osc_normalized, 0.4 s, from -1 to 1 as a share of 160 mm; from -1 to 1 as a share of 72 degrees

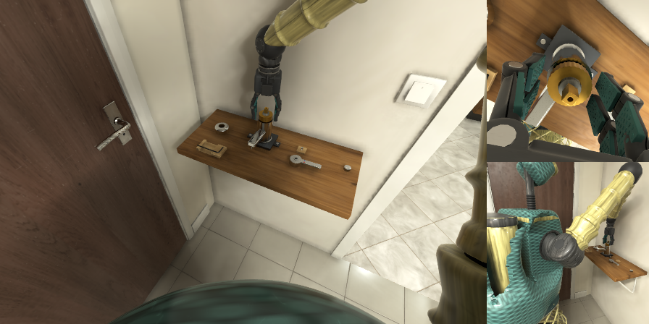R 786 -130 130, 0 -1 -100, -21 -98 1, 62. Base. Head -4 47. Camera 130 -6 586, 68 -5 -73, -7 -100 0

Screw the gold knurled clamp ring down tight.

[0.004, -0.003, 0.001, 0.003, 0.001, 0.690, -0.11, 0.000, 0.000, 0.000, 0.000, 0.000]
